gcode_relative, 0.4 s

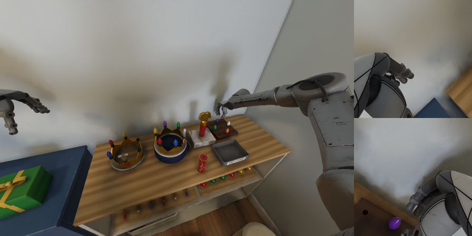R 810 -413 91, 0 0 -100, 99 17 0, 31, tips 15 27 134, 25 74 136, 7 74 135, -11 43 71. L 546 486 342, 0 0 -100, -100 0 0, 104, tips 9 10 133, 25 -112 135, 6 -113 135, -11 -113 131. Base. Camera 142 -9 611, 79 -9 -61, -12 -99 0

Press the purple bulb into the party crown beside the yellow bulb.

T1 G91 G1 X3.7 Y10.3 Z-28.2 A0.0 B0.0 C0.0 S26.7
T1 M100 (thumb) 0.1 4.4 -0.5
T1 M100 (index) 0.0 -3.2 -0.5
T1 M100 (middle) 0.0 -1.3 -0.5
T2 G91 G1 X0.0 Y0.3 Z-0.2
